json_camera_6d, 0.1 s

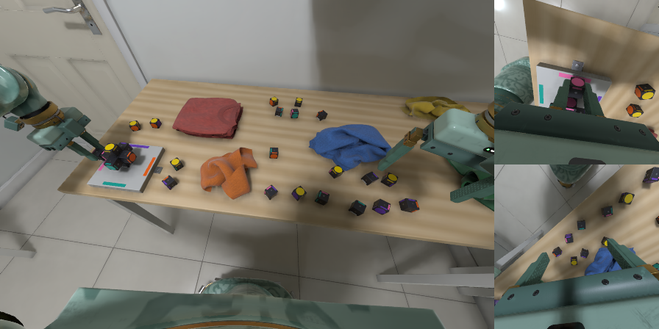R 320 26 304, 0 55 83, -84 -45 30, 110. L -452 -36 493, 17 58 80, 13 -82 56, 26. Base. Head 3 56. Camera 448, 0 -56 -83
{"right": {"position": [0.320, 0.026, 0.304], "rotation": [-0.543, 0.698, -0.467, -0.840, -0.453, 0.299], "gripper": 0.110}, "left": {"position": [-0.452, -0.036, 0.493], "rotation": [-0.977, -0.011, 0.212, 0.131, -0.818, 0.560], "gripper": 0.026}, "base": [0.000, 0.000, 0.000], "head": [0.049, 0.973]}

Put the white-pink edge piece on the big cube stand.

{"right": {"position": [0.320, 0.026, 0.304], "rotation": [-0.543, 0.698, -0.467, -0.840, -0.453, 0.299], "gripper": 0.110}, "left": {"position": [-0.440, -0.030, 0.493], "rotation": [-0.977, -0.013, 0.212, 0.131, -0.822, 0.554], "gripper": 0.000}, "base": [0.000, 0.000, 0.000], "head": [0.049, 0.973]}
